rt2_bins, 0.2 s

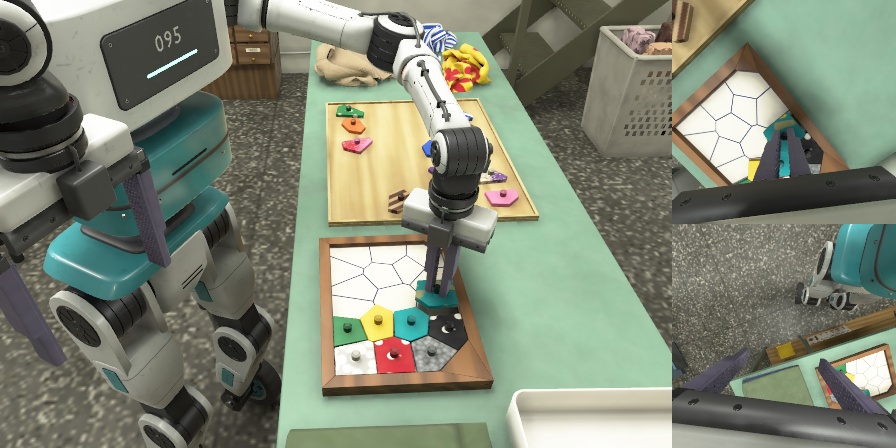R 300 -300 310, 0 0 -100, 0 100 0, 128. L 526 99 58, -1 1 -100, 100 -3 -1, 13. Base. Camera 662 -503 687, -36 68 -64, 89 46 -2

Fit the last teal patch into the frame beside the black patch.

0 128 128 128 128 128 128 0 129 128 127 128 128 126 255 128 128 128
